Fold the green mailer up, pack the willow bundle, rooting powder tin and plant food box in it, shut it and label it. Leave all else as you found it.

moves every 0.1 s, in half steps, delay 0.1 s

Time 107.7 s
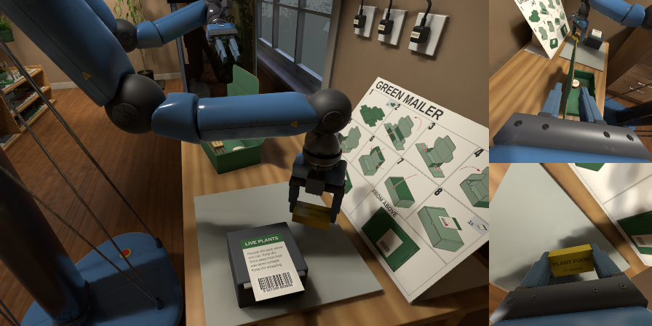C534 R534605355501600500593499463074e453547357 L488558478531557424408498461034e403539481

R484432519500472500500
R474460534499450503500
R465482547499432503500
R459494553500424500500
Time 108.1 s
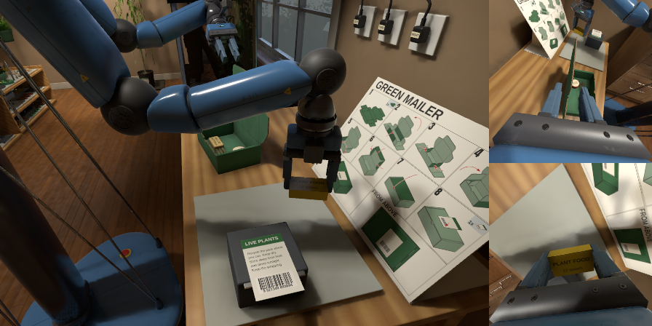C534 R529595360500600500600500491074e451548358 L488558478531557424408498461034e403539481

R456500555500420500500
R456500555500418500500
R456500555501418502500
R456500555501418502500
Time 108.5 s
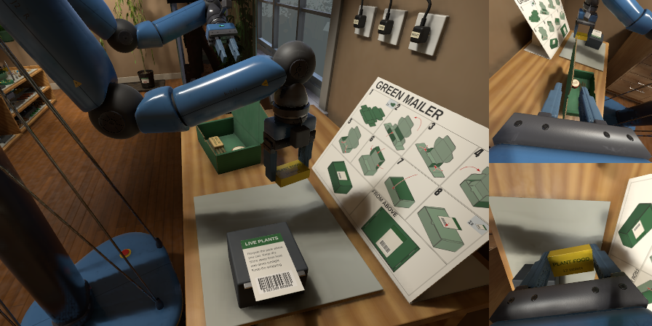C534 R519595374500600500582500557074e441552362 L488558478531557424408498461034e403539481

R459500555500418500500
R459500555500420500500
R457500556500422500500
R456500559500426500500
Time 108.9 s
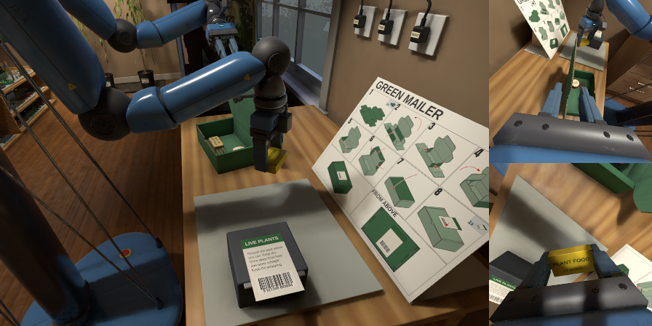C534 R510595387501600500534500594074e435555365 L488558478531557424408498461034e403539481

R458500562500432500500
R459504564498440501500
R461506568500448500500
R463506574501456502500
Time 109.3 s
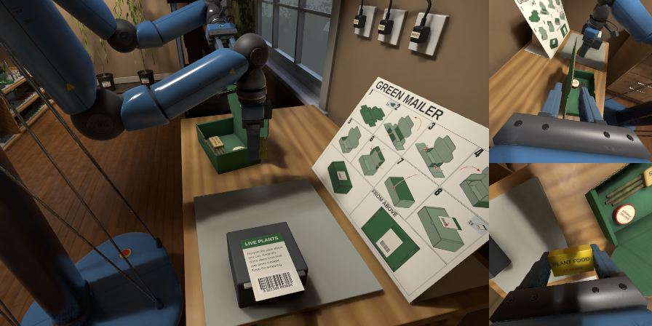C534 R502595399501600499492501600074e431555367 L488558478531557424408498461034e403539481

R463506578501462502500
R464508580500470500500
R464510584500478500500
R465510589503488501500
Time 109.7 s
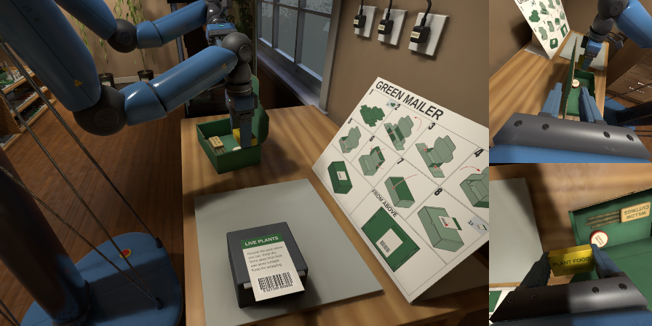C534 R494597417500600499466501594074e430555371 L488558478531557424408498461034e403539481

R467512592503494501500
R468514594
R467514597
R467512597
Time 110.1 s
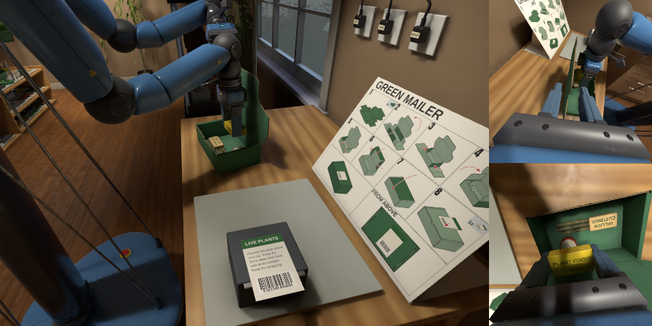C534 R487601437500600500461500592074e431553380 L488558478531557424408498461034e403539481

R469512589
R481506554
R494500517
hold
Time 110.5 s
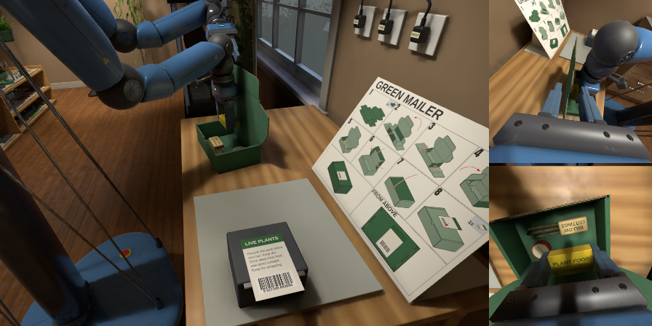C534 R482603453500600500461500592074e433549389 L488558478531557424408498461034e403539481

hold
hold
hold
hold
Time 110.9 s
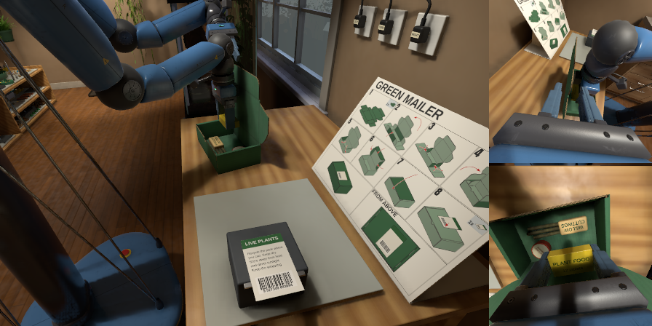C534 R482603453500600500461500592074e433549389 L488558478531557424408498461034e403539481

hold
hold
hold
R500536500
R500572500
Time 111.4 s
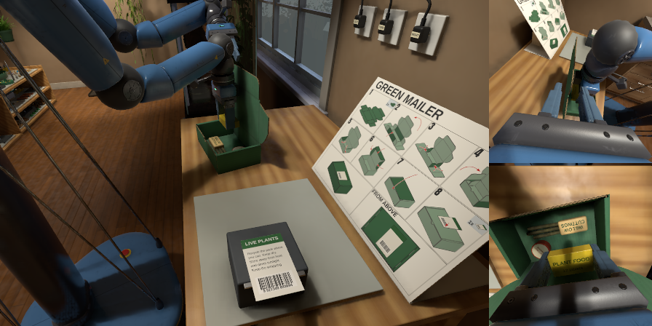C534 R482603453500600500461500592074e433549389 L488558478531557424408498461034e403539481

R500580500
R501568502
R501548502
R500528500502500499513
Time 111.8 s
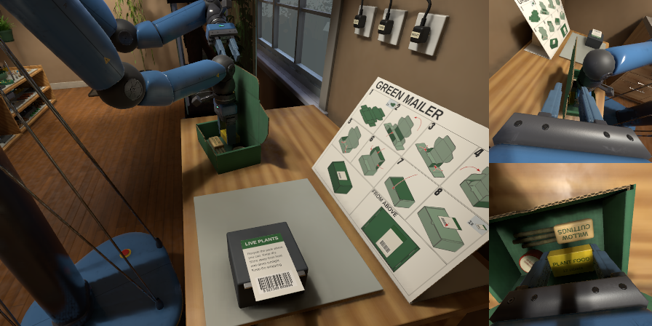C534 R482619453500600500461500592074e434549390 L488558478531557424408498461034e403539481

R499512498
hold
hold
hold
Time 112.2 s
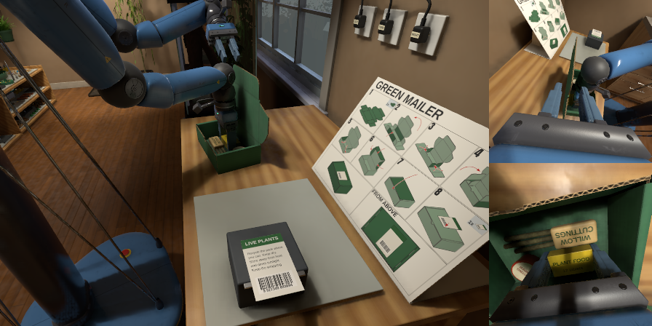C534 R482623453500600501461500592084e434549390 L488558478531557424408498461034e403539481

hold
hold
hold
R500454500
R501408497
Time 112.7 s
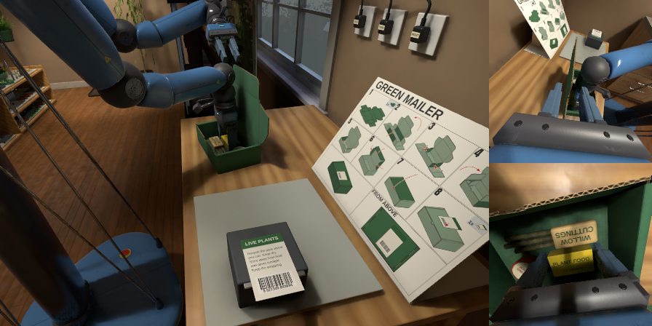C534 R482622453500600500461500592087e433549390 L488558478531557424408498461034e403539481

R500396488
R499404475
R500418458498500501500
R503432442
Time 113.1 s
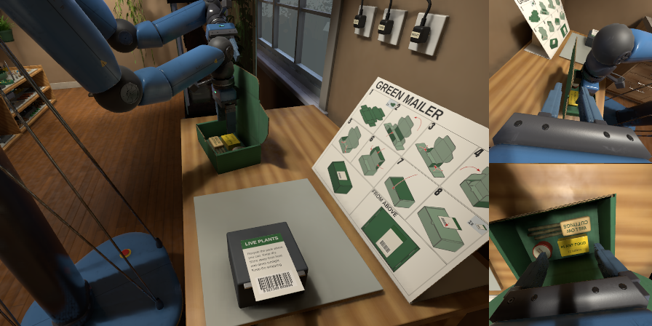C534 R482600449501600501461499592087e432551386 L488558478531557424408498461034e403539481

R504440421505496497500
R502446406512488493491
R499458409516472492500
R499468424519456493481
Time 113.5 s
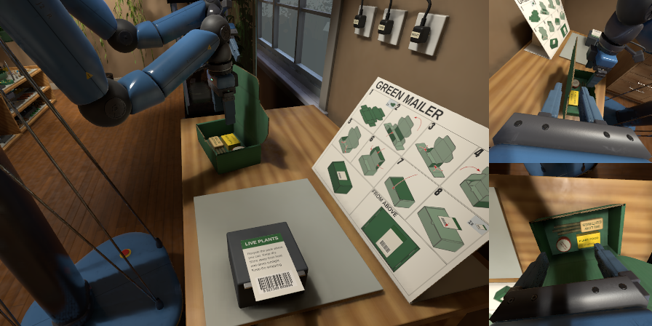C534 R482587432504600508455495589087e425556373 L488558478531557424408498461034e403539481

R506472436520444495500
R515474444521438492471
R526478454522436489500
R536482462522434487487
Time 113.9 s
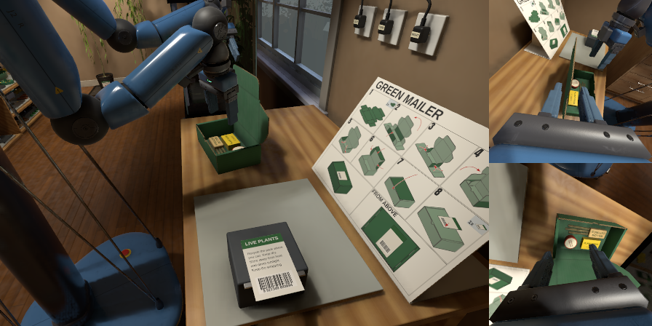C534 R484581418502597526421486560058e421557365 L488558478531557424408498461034e403539481

R547484474521434485500
R558484484520434483490
R570486495522432482500
R580490505526430485491
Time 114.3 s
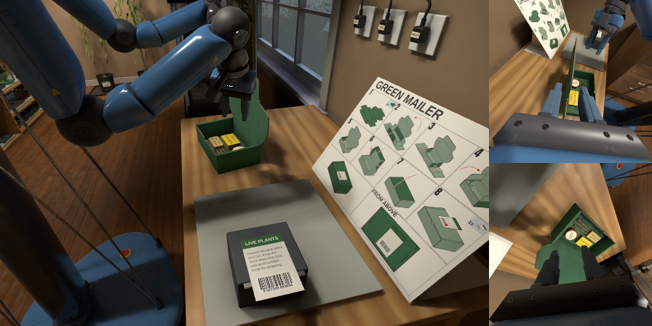C534 R494578413497592540402489518039e427556364 L488558478531557424408498461034e403539481

R589494516527432491500
R587494520525440494500
R554496512517464497500
R516498504
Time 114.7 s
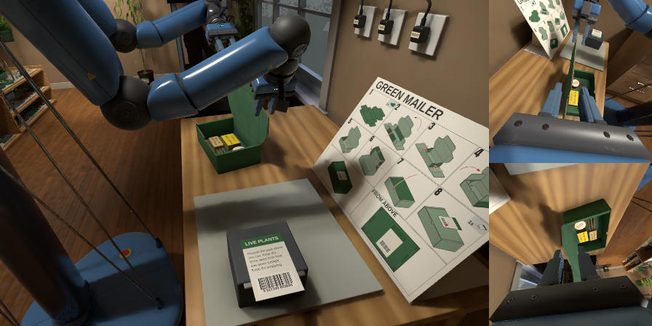C534 R514576416479582553407499464030e452547367 L488558478531557424408498461034e403539481

hold
hold
hold
hold
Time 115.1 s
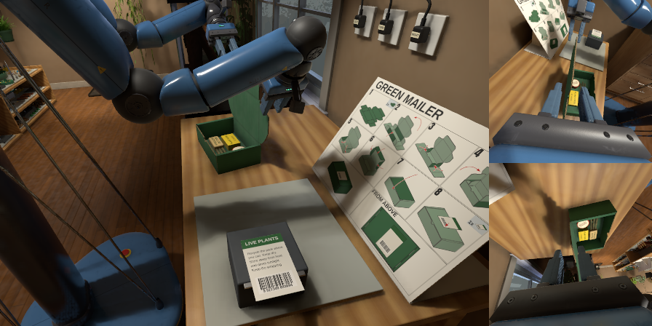C534 R514576416478582553407500462030e452547367 L488558478531557424408498461034e403539481

R501502502
hold
hold
R497498499
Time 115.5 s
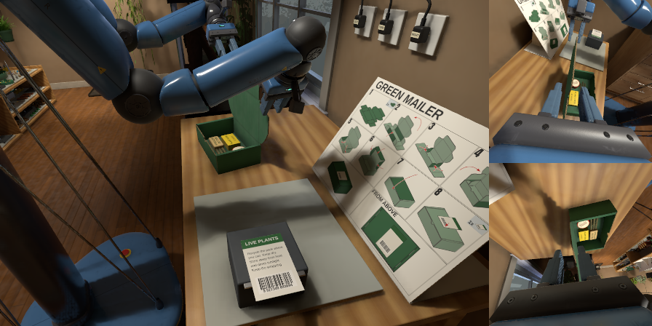C534 R515576416478582553407500462030e452547367 L488558478531557424408498461034e403539481

hold
R498502501 L501502497
R496514509 L512516481
R493526516498498501500 L521528464
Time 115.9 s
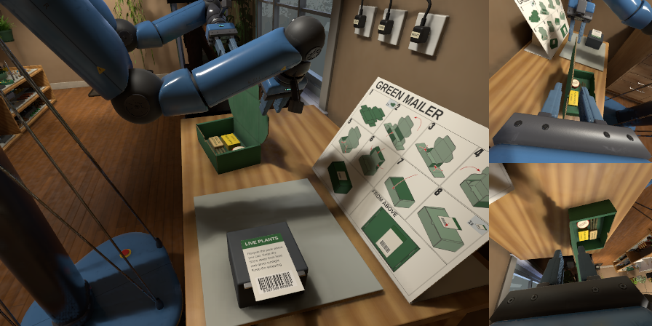C534 R514577416478582553407500462030e451547368 L488558477531557424408498461034e403539480

R492530519 L521532457
R492528519 L517528462502498499500
R495516510 L508516479
R498504504500500500470 L501504495500500500466
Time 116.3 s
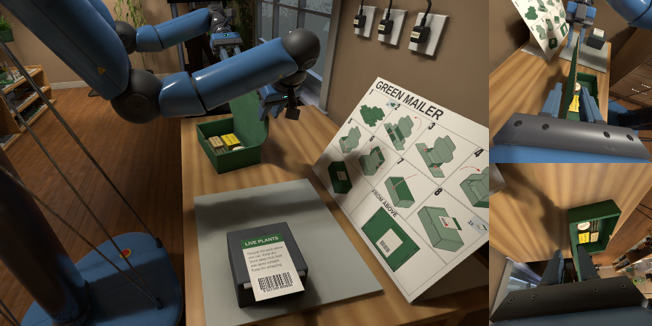C534 R513583420477582553408499462030e450548369 L492565469532557425408498460034e403540477

hold
L500498500
hold
hold
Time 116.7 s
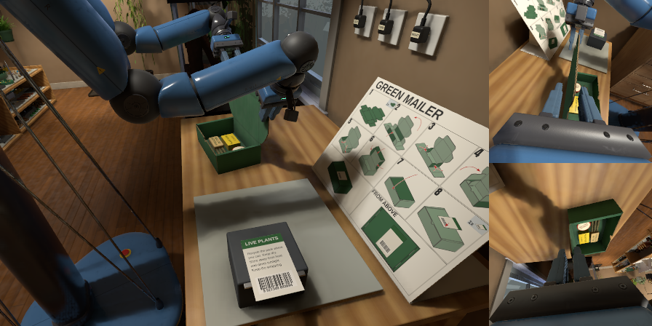C534 R513583421477582553408499462003e450548369 L492565469532557425408498460018e403540476

hold
L497500499501500495500
L491502496513500471500
L483502491524500446500
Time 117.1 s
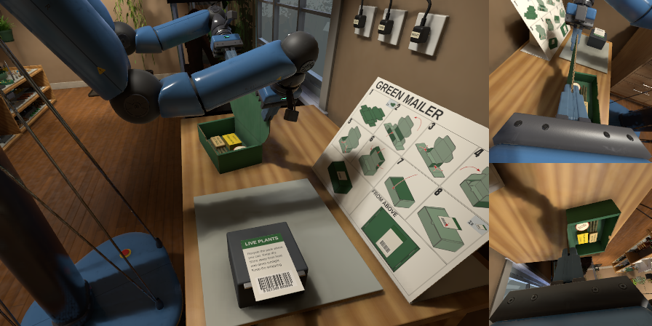C534 R513583421477582553408499461002e450548369 L492565469532557425408500460002e403540476

L478506490529500436500
L478510490530500433500
L480514491530500433500
L483516491530502433500
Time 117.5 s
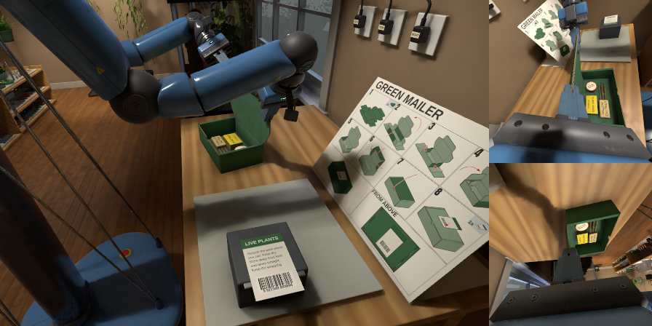C534 R513583421478582553408500461002e450548369 L488566467558551436419547465002e385552467

L486520492530502433500
L487522494530500433500
L490522495528500434500
L492524495529502436500
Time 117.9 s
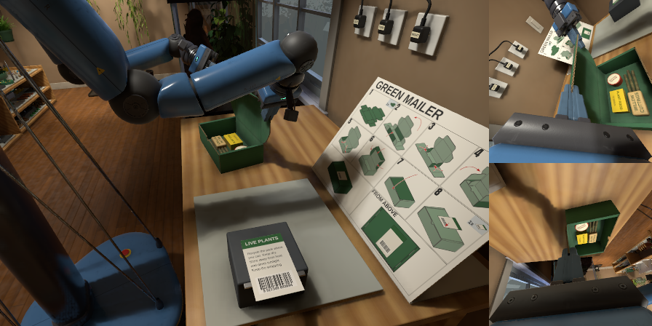C534 R513583421478582553408500461002e450548369 L485570465580525446461590483002e367558458

L495524496528502439500
L498524497528502441500
L499524498528502441500
L502526499528502439510
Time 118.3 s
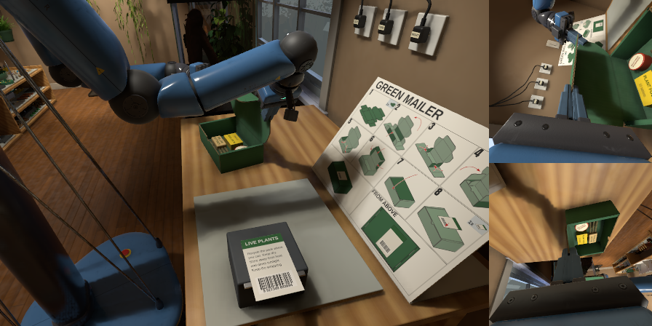C534 R513583420478582552408500461002e450548369 L484574465585499448501600500002e366558457

L502514499514502473508
L499496498491502524500
L496484498477502556516
L496480498471500564500
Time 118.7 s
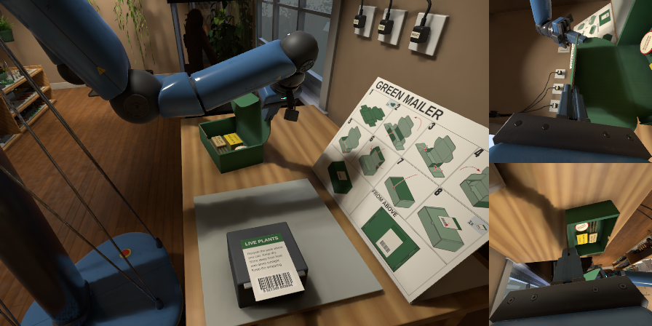C534 R513583421477582552408499461002e450548369 L484576465584488447519598508006e369557459

L498478501472500561500
L480482517487500540500
L454488537506502513504
L451496546537510492500
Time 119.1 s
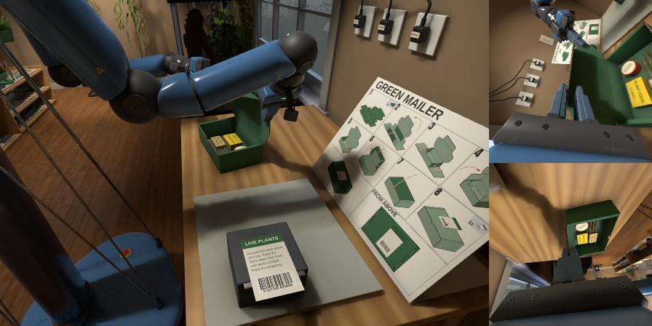C534 R513583420477582552408499461002e450548369 L482572466584515447478597492018e364558457

L463500548569520479500
L477504547585528475500
L486506543592536475504
L495508538592544478500
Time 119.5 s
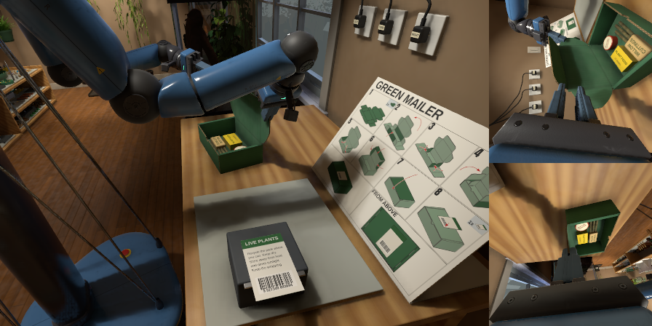C534 R512583421477582552408499462002e450548369 L473572477580528446492593537022e364558458

L502508534588550480500
L509508527584558480500
L515506521579564483504
L524506516572570487500
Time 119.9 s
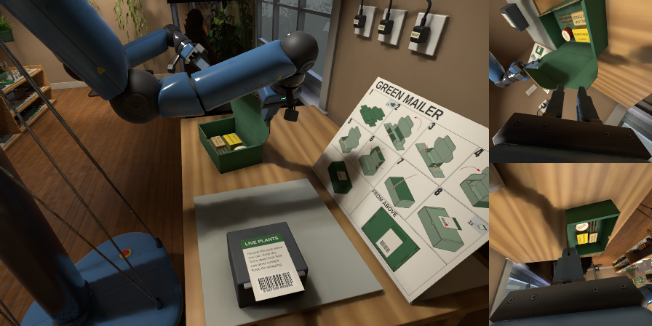C534 R513583421477582552408499462002e450548369 L474574484566552446530548583026e373555466

L531508509565578491500
L540508504555586498500
L546506498543588505500
L533502497526560505500
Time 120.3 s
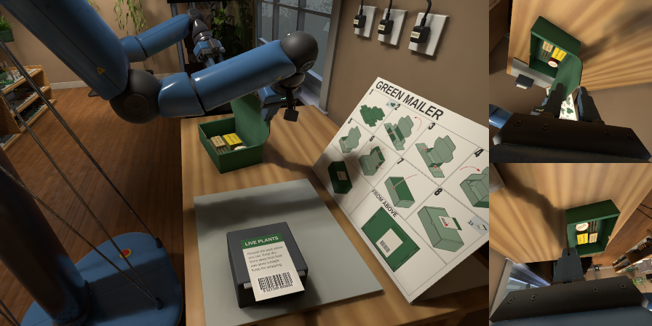C534 R513583421477582552408499462002e450548369 L480576487538575446578506562030e392546476

hold
L498498501503502501500
hold
L500500500
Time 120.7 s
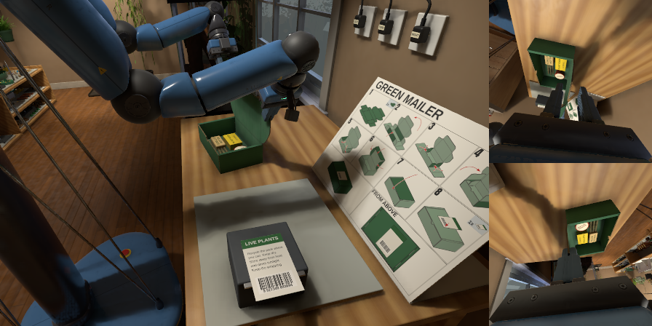C534 R513583421477582552408499462002e450548369 L485576486521582447592502540030e403539478

L505512492
L509524483501500497500
L508530479501498497500
L508530479501498497470
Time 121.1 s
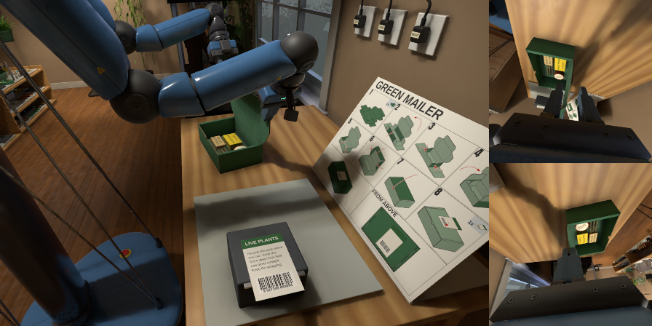C534 R513583421477582552408499461002e450548369 L485579485522582447592501540030e403540477

L506520487
hold
L500500500
hold
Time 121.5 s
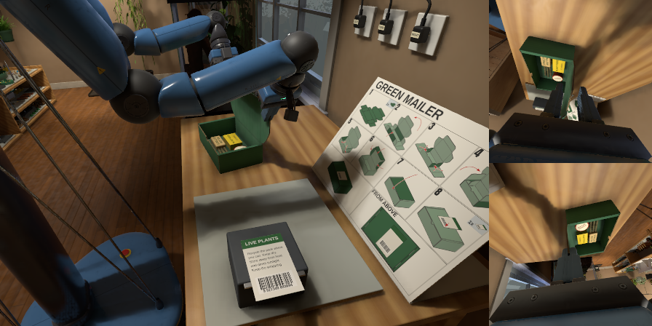C534 R513583421477582552408499462002e450548369 L487583482523582448591500540024e402541476

hold
R499498498500502500500 L500500500500498500500
R491500496502526496500 L492500495501480497500
R480500494507554491500 L485500490503456493500
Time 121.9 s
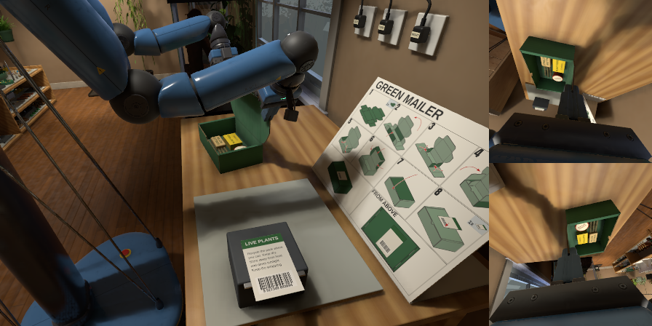C534 R513583421479582553407499464002e446550368 L487583482525582448590500543002e400543474

R472500491507564489500 L477502486504444491500
R471502494507560491500 L476502484501442490500
R475502497508558493500 L479502485499442491500
R478504499510556494500 L485504483499442491500
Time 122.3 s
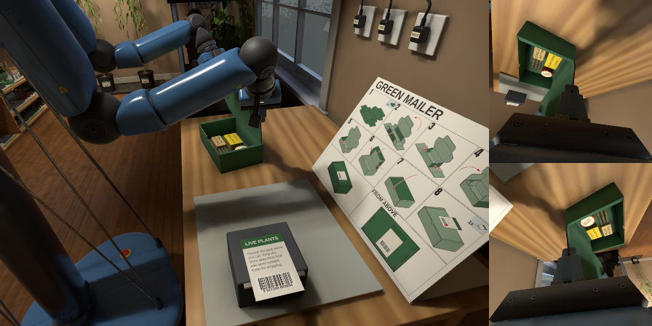C534 R508583419508580559400506504002e429556363 L483583479546580462569494572002e386552466

R480504502510556494500 L487506482498442489500
R479504503510556494500 L487506482498442489500
R477504504511554496500 L489506481497444490500
R478504506511554496500 L489506481494444490500
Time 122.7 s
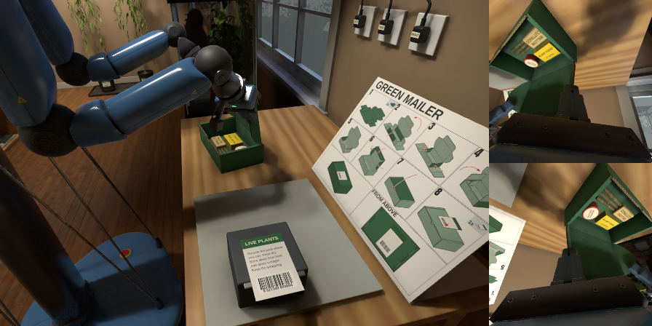C534 R503584420537575555412509547002e409559358 L480584476565575487530491595002e368557456

R482506509514554496500 L492506479494444490500
R482506509514552496500 L495508480493446488500
R483504510517552497500 L498508480492446486500
R486506511517552497500 L498506480490446487500
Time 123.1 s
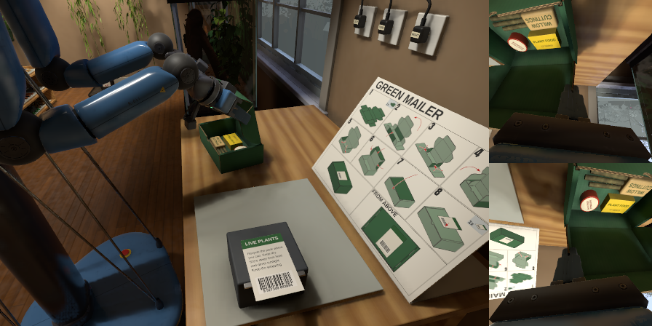C534 R498585421563568538444505583002e399558349 L477585471572567518481495598002e357559451

R485508507515538491500 L492510484494460483500
R481514500516518481500 L487516487503480477500
R478518495515506475500 L481520488508494474500
R476520491514502473500 L477522488511498472500
